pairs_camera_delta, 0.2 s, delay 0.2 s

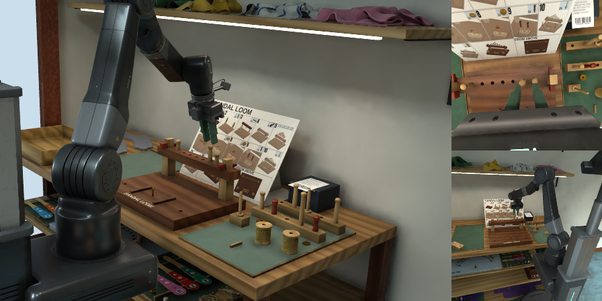R -47 -37 1708, 14 89 42, 68 22 -70, 24. Base. Camera 626, 5 -96 -26

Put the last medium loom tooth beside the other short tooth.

position x=+66 y=+23 z=-50 rotation rx=+0.0 ry=+0.0 rz=-0.1 grip=+6
